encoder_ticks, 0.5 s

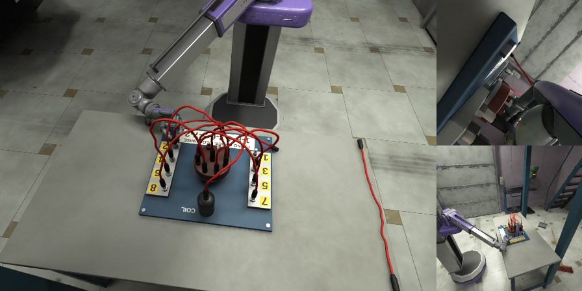R joints 40 66 296 -93 96 -23, 742 -279 72, 94 35 -2, -35 94 1, 7, tips 4 37 121, 24 59 122, 6 60 125, -8 29 64, -17 31 56. Torso joints 715. Base. Camera 1277 -67 823, -57 -5 -82, -12 99 2
2501,2800,296,987,3144,1790,7,4,37,121,24,59,122,6,60,125,-8,29,64,-17,31,56,715,0,0,2048

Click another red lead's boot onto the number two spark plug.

2504,2813,282,977,3141,1800,9,4,36,121,23,59,122,6,61,125,-8,28,64,-17,31,57,714,0,0,2048
